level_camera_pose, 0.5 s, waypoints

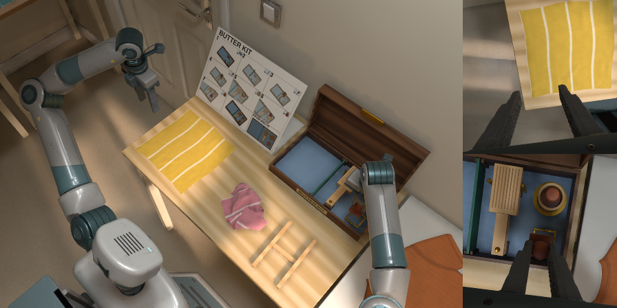R 382 1140 504, 11 99 13, 72 1 -70, 24. L -297 1028 829, 0 100 0, 71 0 -70, 60. Base. Camera 1259, -2 85 52, 100 2 0
R595785376511599513572501430024 L426757457500600500571500430060 B500500500

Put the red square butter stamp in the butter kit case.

R597797375512599512572500430000
